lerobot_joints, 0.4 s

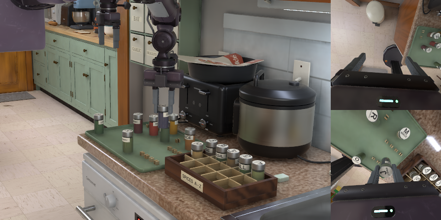R joints 100 61 -117 112 -71 -2 97, 421 -281 155, 0 0 -100, 68 -74 0, 32. L joints 124 41 -126 98 -74 23 142, 510 242 291, 0 0 -100, 0 -100 0, 110. Torso joints 932. Base. Camera -370 -1468 527, 54 80 -25, 83 -55 1
{"right_j1.pos": 100.2, "right_j2.pos": 61.0, "right_j3.pos": -116.9, "right_j4.pos": 112.1, "right_j5.pos": -71.2, "right_j6.pos": -2.2, "right_j7.pos": 97.2, "right_grip.pos": 30, "left_j1.pos": 124.0, "left_j2.pos": 40.9, "left_j3.pos": -126.5, "left_j4.pos": 97.7, "left_j5.pos": -74.0, "left_j6.pos": 23.1, "left_j7.pos": 141.9, "left_grip.pos": 100, "t1.pos": 931.5, "forward.pos": 0.0, "left.pos": 0.0, "turn_left.pos": 0.0}

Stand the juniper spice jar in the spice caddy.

{"right_j1.pos": 103.2, "right_j2.pos": 71.6, "right_j3.pos": -118.9, "right_j4.pos": 104.6, "right_j5.pos": -72.9, "right_j6.pos": -0.2, "right_j7.pos": 79.5, "right_grip.pos": 20, "left_j1.pos": 124.2, "left_j2.pos": 40.8, "left_j3.pos": -126.5, "left_j4.pos": 97.6, "left_j5.pos": -74.1, "left_j6.pos": 23.2, "left_j7.pos": 141.9, "left_grip.pos": 100, "t1.pos": 930.2, "forward.pos": 0.1, "left.pos": -0.1, "turn_left.pos": 0.0}
